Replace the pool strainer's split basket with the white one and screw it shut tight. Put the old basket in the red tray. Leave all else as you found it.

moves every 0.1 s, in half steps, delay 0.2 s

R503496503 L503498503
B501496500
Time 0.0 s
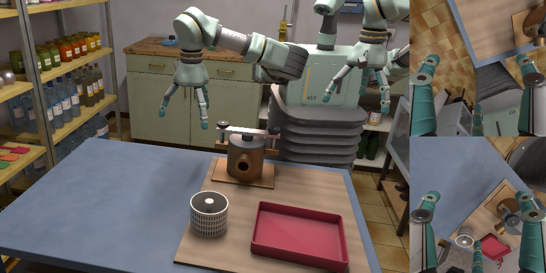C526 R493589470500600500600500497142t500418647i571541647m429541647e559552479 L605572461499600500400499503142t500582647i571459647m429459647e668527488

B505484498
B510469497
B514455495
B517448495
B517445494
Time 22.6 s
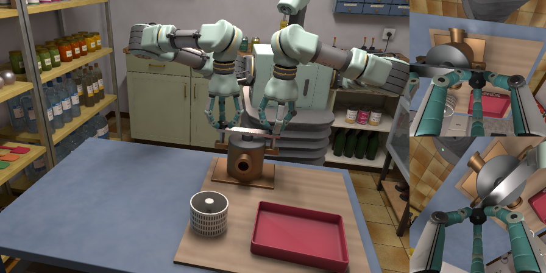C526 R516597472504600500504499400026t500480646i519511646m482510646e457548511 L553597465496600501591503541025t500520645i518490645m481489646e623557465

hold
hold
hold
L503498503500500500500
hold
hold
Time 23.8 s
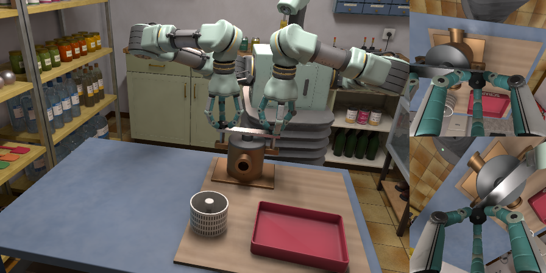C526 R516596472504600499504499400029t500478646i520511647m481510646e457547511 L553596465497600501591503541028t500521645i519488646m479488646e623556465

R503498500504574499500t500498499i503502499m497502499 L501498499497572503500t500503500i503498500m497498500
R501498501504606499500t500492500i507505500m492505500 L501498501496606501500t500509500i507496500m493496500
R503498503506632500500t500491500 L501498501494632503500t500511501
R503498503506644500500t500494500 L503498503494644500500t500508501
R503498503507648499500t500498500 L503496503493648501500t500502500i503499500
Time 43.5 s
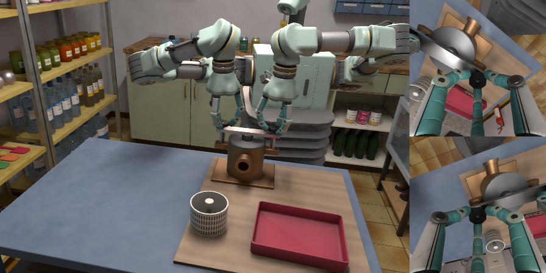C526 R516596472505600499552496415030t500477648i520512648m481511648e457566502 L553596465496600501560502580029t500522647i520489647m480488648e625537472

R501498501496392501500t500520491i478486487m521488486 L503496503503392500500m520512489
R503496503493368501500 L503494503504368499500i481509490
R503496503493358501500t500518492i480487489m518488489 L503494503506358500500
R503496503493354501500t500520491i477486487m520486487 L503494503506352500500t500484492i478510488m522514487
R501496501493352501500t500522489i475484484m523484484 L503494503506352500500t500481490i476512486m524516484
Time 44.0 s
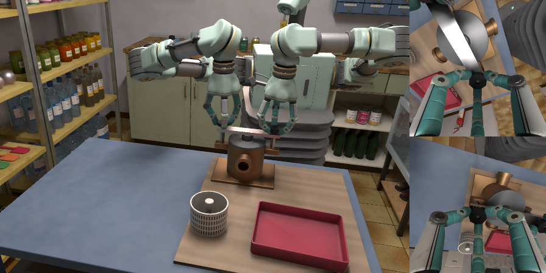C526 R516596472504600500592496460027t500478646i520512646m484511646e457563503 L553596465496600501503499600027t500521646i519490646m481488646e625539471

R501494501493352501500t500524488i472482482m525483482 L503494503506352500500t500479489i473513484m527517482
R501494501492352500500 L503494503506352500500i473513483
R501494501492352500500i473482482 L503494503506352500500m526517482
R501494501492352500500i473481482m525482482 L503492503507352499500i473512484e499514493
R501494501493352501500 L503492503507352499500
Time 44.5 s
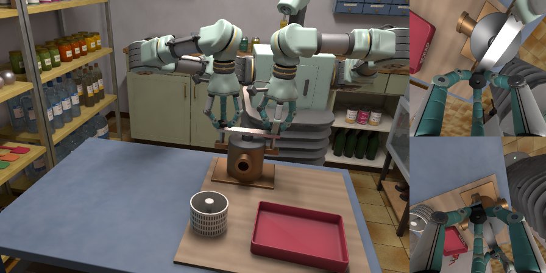C526 R517596472504600500583497556027t500479646i519512646m483511646e457558505 L553596465496600500418496557026t500521646i519490645m481489646e625540471

R500494500492352500500 L501492504507352499500
R500494500492352500500 L503492506506352500500
R500494500492352500500 L501492504506352500500
R500492500490354501500i475481483m526482481 L501492504506352500500
R501492499490354501500 L501492504506352500500
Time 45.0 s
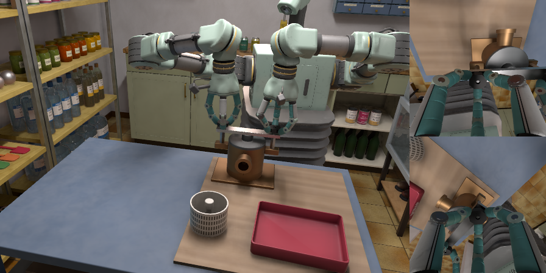C526 R516596472505600500498500600027t500479646i518513646m483511646e456555507 L553596465496600501408497461026t500521646i518490645m481489646e625542470

R501492499492352500500 L501492504506352500500
R501492499492352500500 L501492504506354500500e496518493
R501492499492352500500 L501492504506354500500e496520493
R501492499492352500500 L500492503506352500500e495522491
R503492500492352500500t500524487i476480483 L500490503506352500500i474511485m526518482
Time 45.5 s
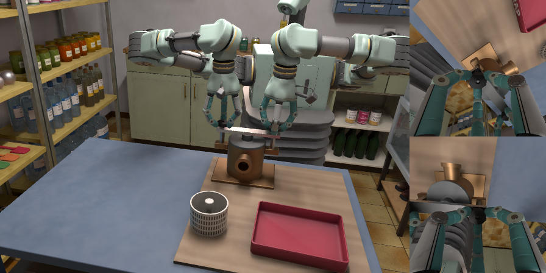C526 R516596472504600500410504543027t500478647i518512645m482510646e456552509 L553596465496600501493501400026t500521646i518490645m481489646e625545468

R504492499493352501500 L500490503506352500500
R504492499493352501500 L500490503506352500500
R504492499493352501500 L500490503504352502500
R503490500492352500500 L500490503504352502500
R504490502492352500500 L499490501504352502500
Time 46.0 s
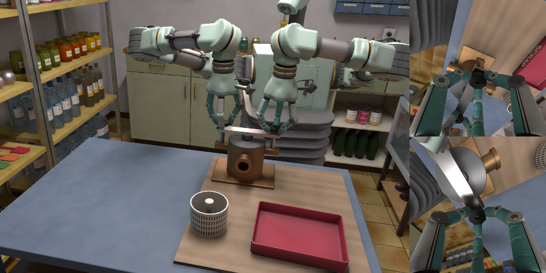C526 R516596472504600500410503456027t500478647i518511645m483510646e456550510 L553596465497600501574503433026t500521646i518490645m481489646e624548467

R504490502492352500500 L500490500506352500500
R504490502493360501500 L500490500506360500500e490526493
R504490502496396501500 L501490501503398500500
L501490501501440501500
hold
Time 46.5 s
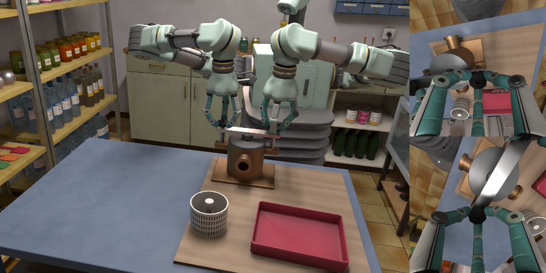C526 R516596472504600499487500401027t500477647i519511646m483510646e456548511 L553596465496600502597503525026t500521646i518490645m480490646e624552466

Rm524482482
hold
hold
R503494503499502499500t500513495i487490493m513491493 L503492500499504501500t500489495i486506493m515509492
R503498503499506499500t500501500i499500500m501500500 L503496500499508501500t500499500i499500500m501500500
R503498503500520500500t500499500i501501500m499501500 L503496500497522500500t500501500i501499500m499499500
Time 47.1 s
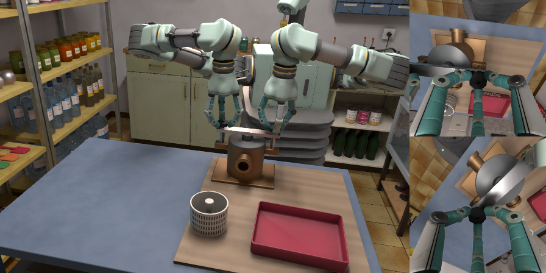C526 R516596472504600500504499400027t500477647i519510646m483510646e457547511 L553596465496600502591503541026t500521646i518490645m480490646e623554465

R503498503501540501500t500498500i502501500m498501500 L503496500497540500500t500502500i502499500m498499500
R504498502503576500500t500497499i502501499m497501499 L503498500496576501500t500503499i503499499m498499499
R503498500504610499500t500492499i506504499m492504499 L503498500496610501500t500508500i507496500m494496500
R503498503506634497500i506504500m489505500 L503500503496634501500t500509500i507496500m494496500
R501498504507644499500m492504501 L503498503494644500500t500506500m495496500
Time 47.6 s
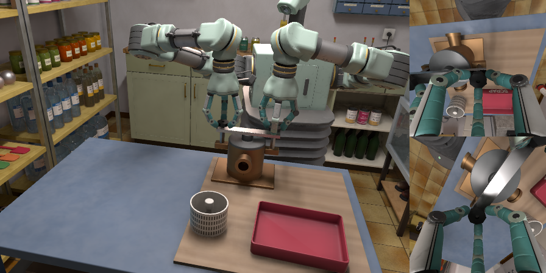C526 R516596472504600499479500402035t500473647i522512646m480513646e457548511 L553596465496600501598504517034t500526646i521488646m477488646e623552466

R501498504507648499500m496501501e500510494 L501498504493648501500t500502500i503498500
R503498503507650499500 L503498503493650501500
R501498501507650499500 L503498503494650503500
R503498503507650499500m501500500 L503498503496650501500
R501498501507650499500 L501496501496648501500e498490504
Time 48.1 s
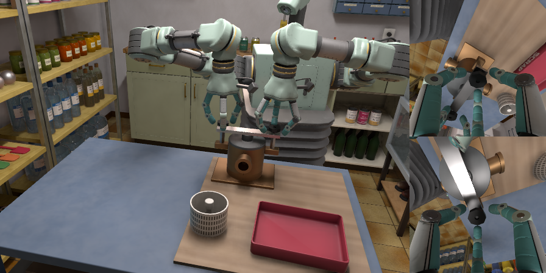C526 R516596472505600499407504462050t500467646i528516646m471516647e456550510 L553596465496600501569503428049t500533646i528484646m471484646e624548467

R503498503506650500500 L501496501493650501500
R503496503506648500500 L503498503493650501500
R503496503506648500500 L503498503493650501500
R503496503507648499500 L503498503493650501500
R503498503507650499500 L503496503493648501500
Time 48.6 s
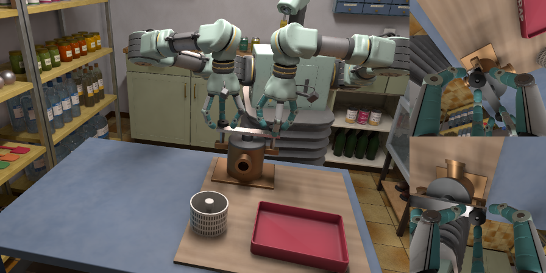C526 R516596472504600499425504567049t500467646i528516646m472516647e456553509 L553596465496600501465500406049t500533646i528484646m471484646e625544469

R501498501507650499500 L503498503494648503500
R503498503507650499500e502512493 L503498503494648503500
R504498502506650500500 L503498503496650501500
R504496502506650500500 L503496503493650501500
R503496503506650500500 L503496503493650501500
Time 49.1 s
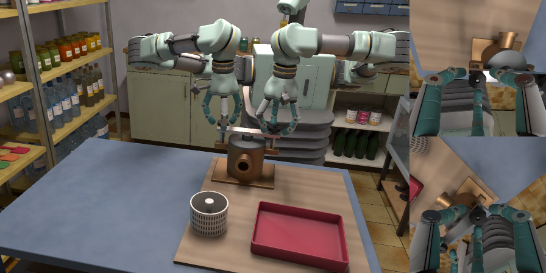C526 R516596472505600499507500600049t500467646i528516646m472516647e456555507 L553596465495600501405496469049t500533646i528484646m471484646e625541470

R501496501507648499500 L501498501493650501500
R501498501507648499500 L503498500493650501500
R503498503507648499500 L501498501494650500500e497500500
R503498503507650499500 L503496503494650500500
R503498503507650499500 L503498503494648500500
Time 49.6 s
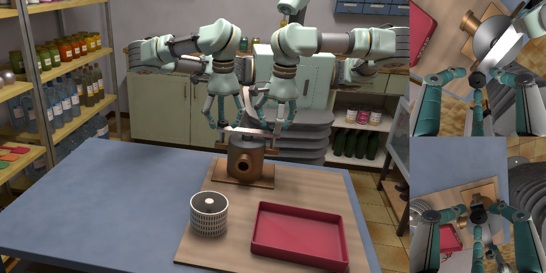C526 R516596472504600499588496547049t500467646i528516646m472516647e456558506 L553596465496600501424496565049t500533646i528484646m471484646e625539471

R501496501506650500500 L503498503494648503500
R503498503506650500500 L503498503494650503500
R503496503506650500500 L503498503494650503500
R503498503506642497500 L503498503494642500500
R503498503504604499500 L501498501496604501500
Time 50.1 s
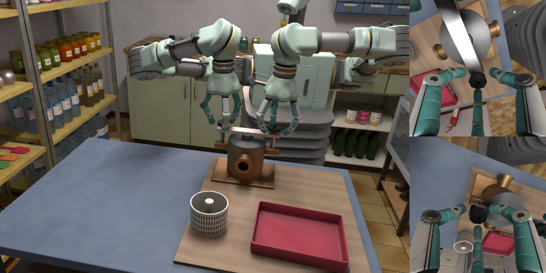C526 R516596472504600499586496449049t500467646i528516646m472516647e457562504 L553596465495600501515500599049t500533646i528484646m471484646e625538471

L501496501497560500500
hold
R503496503500506500500
hold
L503498503
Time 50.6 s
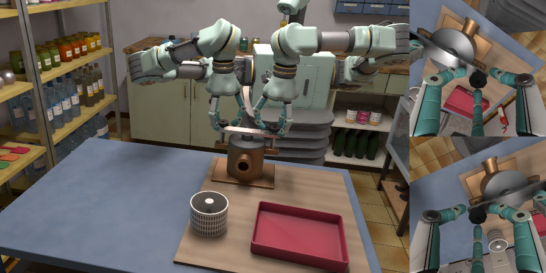C526 R516596472504600499546497411049t500467646i528516646m472517647e457565502 L553596465496600501565502576049t500533646i528484646m471484646e625537472

hold
R503498500500498500500t500508500i493497500m507496500 L503498503500498500500t500492500i494504500m507504500
R503498500500494500500t500512500i490495500m511494500 L503498503500494500500t500489500i491506500m510506500
R503498500500488500500t500512500i490494500m511494500 L503500503500488500500t500488500i491506500m510506500
R503498503499484501500t500506500i496497500m505497499 L501498501500484500500t500490500i490505500m510505500
R503496500499476501500t500505497i494496496m506496496 L501498501500478500500t500496498i495502498m506503497
R503498500499466501500t500514492i483490489m517490489 L501498501501466501500t500489494i486508492m516510491
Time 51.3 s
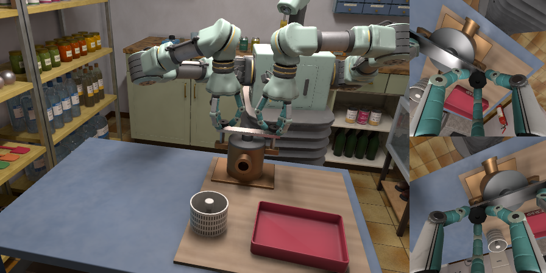C526 R516596472505600499548497412031t500476647i520512647m480512647e457565502 L553596465496600501563502577031t500523647i521488646m479488647e625537472

R503496500497440500500t500522488i474484483m527485482 L501500501503440500500t500480488i476514483m525515482
R501494501494408500500i476485484m525486484 L501498501503406500500t500484492i482510489m520511488
R501494501493378501500 L501496501504378499500t500486493i483509491m518509490
R501494501493362501500m524487485 L501494501506362500500e497512494
R501494501493354501500 L501494501506356500500t500484492i481511489m520511489
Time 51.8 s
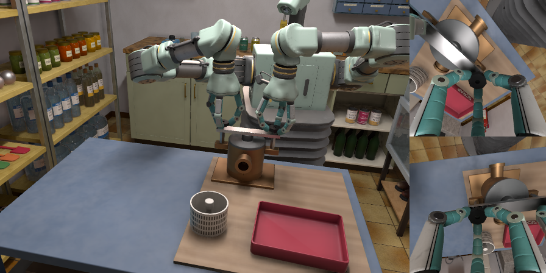C526 R516596472504600500572496430027t500478646i518511645m482510645e457564503 L553596465496600501538501592027t500522646i519490645m481490646e625538472

R501492501493354501500 L501494501506352500500t500481490i478512486m523512486
R501492501493352501500 L503494503506352500500t500479489i476514484m525514484
R501492501493352501500 L501494501506352500500
R501492501493352501500t500519490i476483484 L503494503506352500500
R500492500492354500500 L503494503506352500500
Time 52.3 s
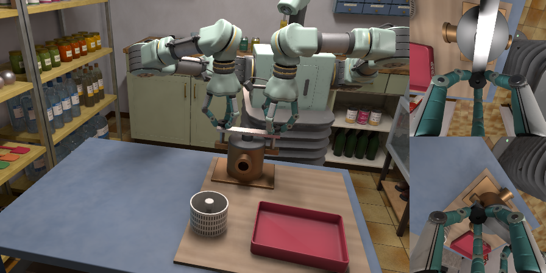C526 R517596472504600500598496519027t500479645i518512645m482511645e457560505 L553596465496600501446497584027t500522646i519490645m481490645e625539471

R500492500492354500500 L503494503507352499500e497514494
R500492500492354500500 L503494503507352499500
R500492500492352500500i477482484m525486483 L503494503507352499500
R500492500492352500500 L503492503506352500500
R501492499492352500500 L503492503506352500500
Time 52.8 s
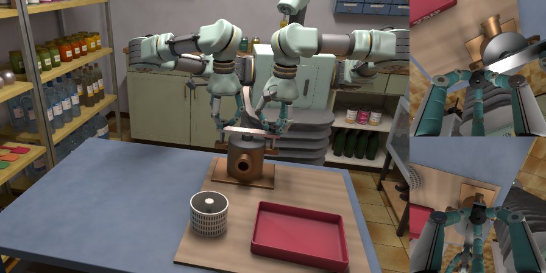C526 R517596472504600500528499596027t500479645i518512645m481511646e456555507 L553596465496600501401496490027t500522646i518490645m481490645e625541470

R501492499490352501500 L503492503506352500500
R501490499490352501500 L503492503506352500500i477514486m526512484e496516493
R501490499490352501500i479482485m527486483 L503492503507352499500
R501490499492352500500 L503492503507352499500
R501490499492354500500 L503492503506352500500
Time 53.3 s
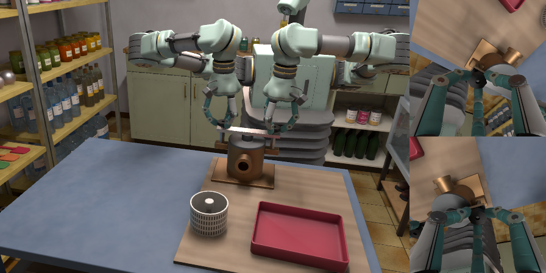C526 R516596472504600500442502581027t500478645i517512644m481511646e456553508 L553596465496600501446498416026t500522646i518490645m481490646e625543469

R503490497492354500500 L501492504506352500500
R503490497492354500500 L501492504506354500500
R503490497492352500500 L503492503506354500500
R503490497492352500500 L501492504506354500500
R504488499492352500500t500521489i480483486m526487483 L501490504506352500500e492524491
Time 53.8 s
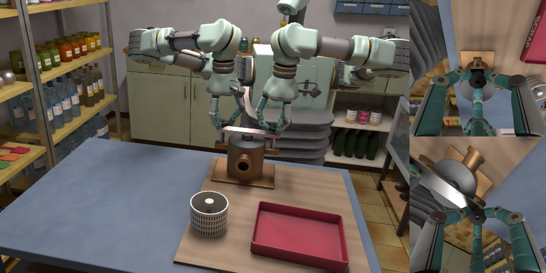C526 R516596472504600500400504495027t500478646i517511644m481510646e456550510 L553596465496600501542502409027t500522645i519490645m481490646e625546468

R504488499492352500500 L501490504506352500500
R504488499492352500500 L501490504506352500500
R506488500492352500500i479483486m525488485 L501490504506352500500
R504488502493376501500 L501490504504376502500
R504488502494418500500 L501490504501418501500
